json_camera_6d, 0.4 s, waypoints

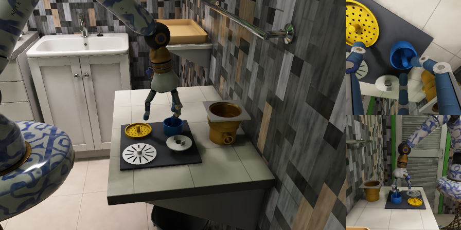R -8 -10 894, 14 85 51, 98 -18 3, 72, tips 0 -82 147, 21 12 147, -21 12 147. Base. Camera 528, 1 -86 -50
{"arm": {"position": [-0.008, -0.010, 0.894], "rotation": [-0.118, -0.497, 0.860, 0.982, -0.185, 0.028], "gripper": 0.072, "thumb": [0.000, -0.082, 0.147], "index": [0.021, 0.012, 0.147], "middle": [-0.021, 0.012, 0.147]}, "base": [0.000, 0.000, 0.000]}

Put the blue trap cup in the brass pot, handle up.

{"arm": {"position": [-0.007, 0.003, 0.902], "rotation": [-0.120, -0.497, 0.859, 0.982, -0.187, 0.028], "gripper": 0.071, "thumb": [0.000, -0.082, 0.147], "index": [0.022, 0.012, 0.147], "middle": [-0.022, 0.012, 0.147]}, "base": [0.000, 0.000, 0.000]}
